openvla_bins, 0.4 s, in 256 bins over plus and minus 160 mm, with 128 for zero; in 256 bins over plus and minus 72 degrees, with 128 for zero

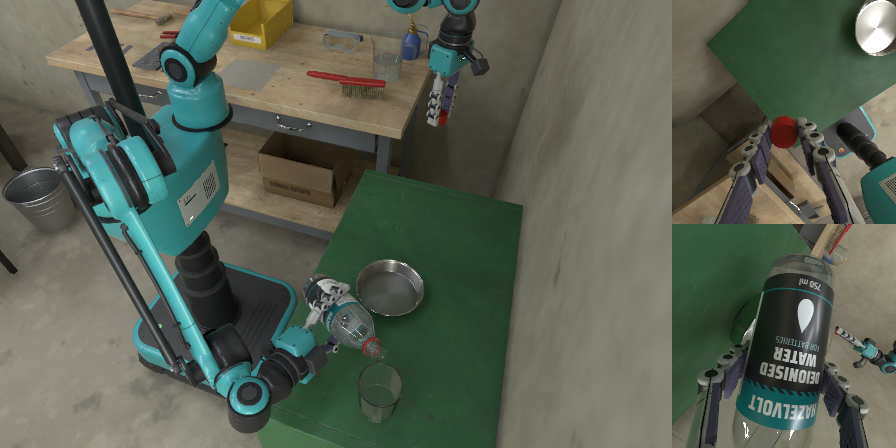R 17 162 854, 60 -47 65, -19 -87 -45, 73. L 234 -250 991, 0 68 73, -71 52 -48, 33. Camera 847, 0 -68 -73

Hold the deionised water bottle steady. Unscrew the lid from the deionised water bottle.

127 127 129 134 125 130 138 128 128 128 128 128 128 51
